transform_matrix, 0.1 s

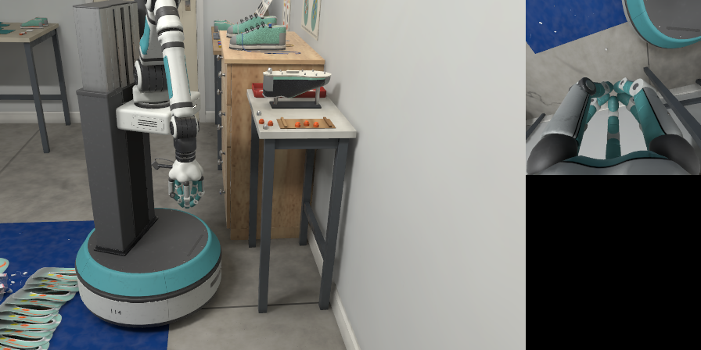R 319 -325 657, 0 0 -100, 77 64 0, 12, tips 0 -14 146, 13 -4 146, 8 11 146, -8 11 147, -13 -4 146. Camera 830 -1531 1379, -20 88 -43, 97 23 3
matrix: -0.641 0.767 -0.002 0.319 0.767 0.641 -0.002 -0.325 -0.001 -0.003 -1.000 0.657; gripper: 0.012; thumb: 0.000 -0.014 0.146; index: 0.013 -0.004 0.146; middle: 0.008 0.011 0.146; ring: -0.008 0.011 0.147; little: -0.013 -0.004 0.146

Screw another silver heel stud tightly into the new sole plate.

matrix: -0.641 0.767 -0.002 0.319 0.767 0.641 -0.002 -0.324 -0.001 -0.003 -1.000 0.636; index: 0.013 -0.004 0.147; middle: 0.009 0.011 0.147; little: -0.013 -0.005 0.146
